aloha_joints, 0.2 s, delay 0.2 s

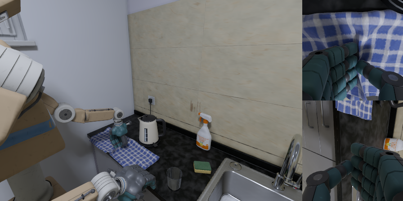R joints -39 6 118 20 -32 -10, 331 -315 919, 76 0 -65, 64 -9 76, 0, tips 0 -11 179, 43 7 184, 14 7 184, -14 7 184, -43 7 184. L joints 37 -7 42 -5 -76 98, 557 97 828, 2 4 -100, -14 -99 -4, 0, tips 0 19 178, 43 0 182, 14 0 182, -14 0 182, -43 0 182. Torso joints 724. Camera -59 -652 1515, 76 55 -34, 58 -81 -3
[0.639, -0.129, 0.737, -0.092, -1.335, 1.703, 0.00, 0.000, 0.019, 0.178, 0.043, 0.000, 0.182, 0.014, 0.000, 0.182, -0.014, 0.000, 0.182, -0.043, 0.000, 0.182, -0.679, 0.106, 2.059, 0.357, -0.554, -0.181, 0.00, 0.000, -0.011, 0.179, 0.043, 0.007, 0.184, 0.014, 0.007, 0.184, -0.014, 0.007, 0.184, -0.043, 0.007, 0.184, 0.724]

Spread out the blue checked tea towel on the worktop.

[0.605, -0.128, 0.827, -0.079, -1.393, 1.684, 0.00, 0.000, 0.000, 0.169, 0.043, 0.008, 0.178, 0.014, 0.008, 0.178, -0.014, 0.008, 0.178, -0.043, 0.008, 0.178, -0.681, 0.106, 2.060, 0.358, -0.553, -0.183, 0.00, 0.000, -0.011, 0.179, 0.043, 0.005, 0.184, 0.014, 0.006, 0.183, -0.014, 0.006, 0.183, -0.043, 0.005, 0.184, 0.724]
